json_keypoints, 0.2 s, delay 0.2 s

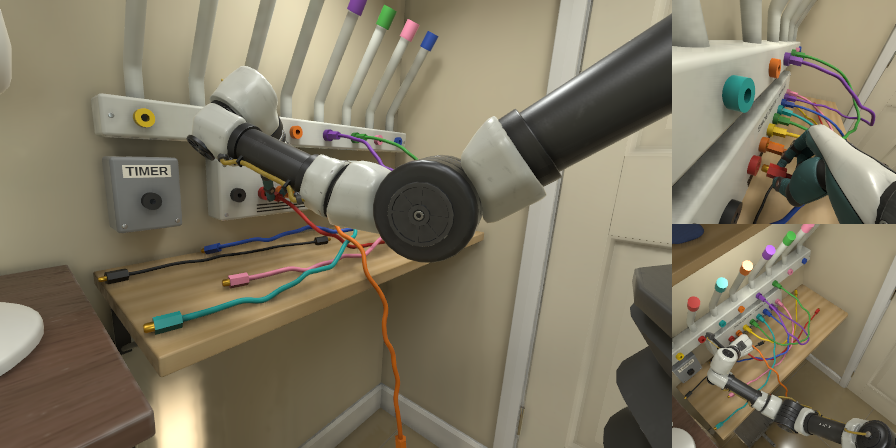R 628 -432 904, 43 -28 -86, -42 -90 9, 4, tips 13 31 124, 17 56 125, 7 45 63, -10 43 55, -22 42 50. Base. Camera 258 113 979, 40 -90 -20, -91 -41 3
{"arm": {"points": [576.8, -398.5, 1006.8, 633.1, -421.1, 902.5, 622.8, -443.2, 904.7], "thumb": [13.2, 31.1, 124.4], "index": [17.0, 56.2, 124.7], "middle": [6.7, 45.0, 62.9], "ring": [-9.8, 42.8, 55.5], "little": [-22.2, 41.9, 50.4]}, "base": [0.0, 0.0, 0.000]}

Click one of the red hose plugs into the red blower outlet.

{"arm": {"points": [589.0, -402.8, 1006.4, 642.6, -427.8, 901.5, 634.0, -445.8, 903.3], "thumb": [24.0, 69.2, 105.6], "index": [22.5, 24.9, 106.7], "middle": [6.7, 45.0, 63.0], "ring": [-10.1, 42.8, 55.9], "little": [-21.0, 41.9, 50.4]}, "base": [-0.2, 0.0, 0.000]}
